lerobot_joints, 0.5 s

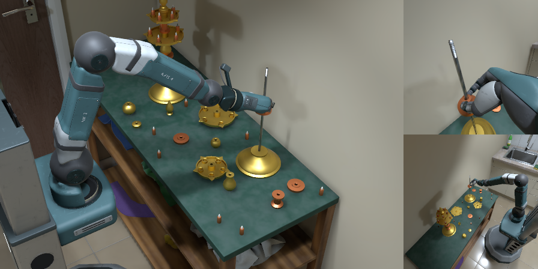R joints 9 12 118 -9 64, 659 -60 251, 63 44 -64, 58 -82 0, 9, tips 15 29 124, 15 62 125, 6 45 63. Torso joints 485. Base. Camera -199 -1091 1253, 40 65 -65, 85 -52 0
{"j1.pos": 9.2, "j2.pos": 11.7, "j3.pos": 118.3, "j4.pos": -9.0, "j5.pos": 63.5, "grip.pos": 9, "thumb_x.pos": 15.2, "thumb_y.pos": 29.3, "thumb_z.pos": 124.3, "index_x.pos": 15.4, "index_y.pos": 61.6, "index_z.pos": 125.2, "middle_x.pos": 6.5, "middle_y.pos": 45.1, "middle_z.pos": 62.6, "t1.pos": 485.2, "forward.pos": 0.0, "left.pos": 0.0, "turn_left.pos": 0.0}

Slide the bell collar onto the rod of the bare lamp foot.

{"j1.pos": 9.2, "j2.pos": 23.6, "j3.pos": 122.0, "j4.pos": -24.6, "j5.pos": 63.6, "grip.pos": 0, "thumb_x.pos": 17.4, "thumb_y.pos": 45.9, "thumb_z.pos": 119.3, "index_x.pos": 17.8, "index_y.pos": 46.4, "index_z.pos": 120.0, "middle_x.pos": 6.4, "middle_y.pos": 45.2, "middle_z.pos": 62.6, "t1.pos": 485.2, "forward.pos": 0.0, "left.pos": 0.0, "turn_left.pos": 0.0}
